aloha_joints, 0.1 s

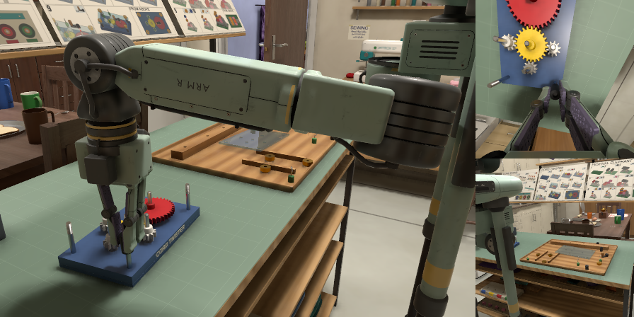R joints -102 102 83 89 78 97 86, 532 455 83, 0 0 -100, -97 -26 0, 15. Torso joints 600. Base. Camera 166 795 384, 43 -83 -36, -88 -47 0
[-1.773, 1.773, 1.442, 1.549, 1.370, 1.701, 1.508, 0.13, 0.600, 0.000, 0.000, 0.000]

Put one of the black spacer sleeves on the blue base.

[-1.775, 1.766, 1.448, 1.555, 1.376, 1.694, 1.506, 0.07, 0.600, 0.000, 0.000, 0.000]
